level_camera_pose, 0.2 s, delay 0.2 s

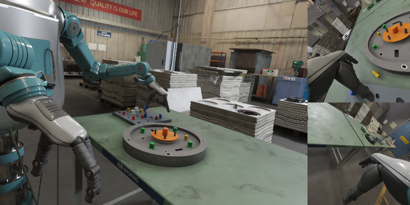R -131 205 289, 0 100 0, 94 0 -34, 96, tips 15 -12 123, 21 106 124, 4 106 125. L 43 244 983, 0 100 0, -97 0 23, 70, tips 15 12 123, 16 -104 124, 6 -43 75. Base. Camera 342, 2 21 98, 100 -9 0
R467551322500600500594500466096t500500500i500500500m500500500 L511561496500600500403500523070t500500500i500500500m500500500 B500500500

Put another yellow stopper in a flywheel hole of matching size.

L512563493500600500402500519059t500489502i499510501m501499499
